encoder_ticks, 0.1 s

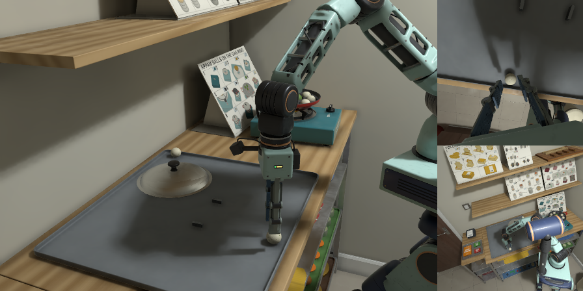R joints -45 43 46 96 -36 57 49, 142 507 69, 0 0 -100, 82 -58 0, 42. Torso joints 352. Base. Camera -445 1084 595, 74 -55 -39, -60 -80 -2
1534,2532,2573,3142,1644,2696,2608,42,352,0,0,2048

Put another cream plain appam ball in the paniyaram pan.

1525,2548,2557,3150,1631,2672,2617,42,352,0,0,2048
